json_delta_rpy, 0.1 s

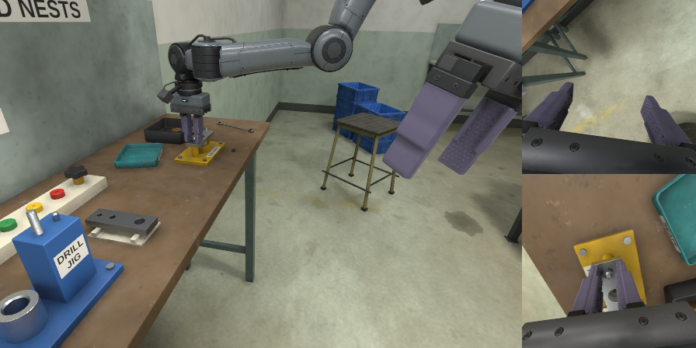R 452 -503 70, 0 -1 -100, 66 -75 0, 22. L 426 129 250, 21 -22 -95, -98 -2 -21, 94. Camera 703 264 364, -47 -76 -46, -86 52 2

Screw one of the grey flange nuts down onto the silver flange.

{"right": {"position": {"x": 0.2, "y": 0.0, "z": 0.4}, "rotation": {"roll": -0.1, "pitch": 0.1, "yaw": 11.9}}}
